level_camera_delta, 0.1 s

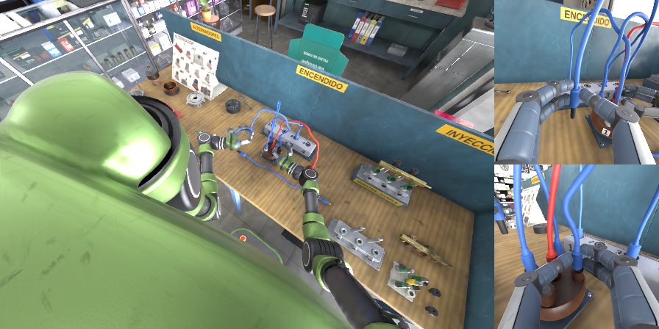R 179 731 520, -17 8 98, 98 -8 17, 9, tips 0 -13 144, 12 13 146, -12 13 147. L 18 672 563, 81 4 58, 58 -1 -81, 7, tips 0 11 142, 12 -12 145, -12 -15 145. Base. Camera 828, 0 88 48, 100 0 0

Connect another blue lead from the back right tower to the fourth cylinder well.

R500511500499500500491t500521490i500483493m500482492 L500500500500501500493t500485492i500515494m500514494
